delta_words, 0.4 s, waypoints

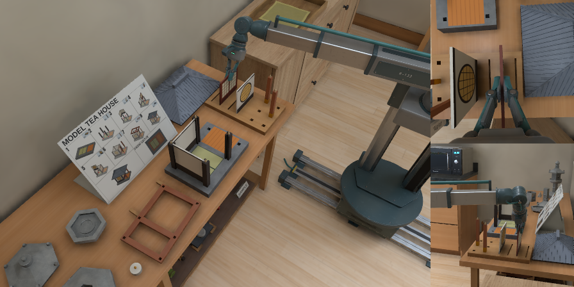R 57 1044 1214, -26 89 -37, -82 0 57, 4. Base. Camera 1182, 0 78 63, 100 0 0

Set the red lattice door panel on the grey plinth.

R left 6 up 129 near 24 cw 16 close 4
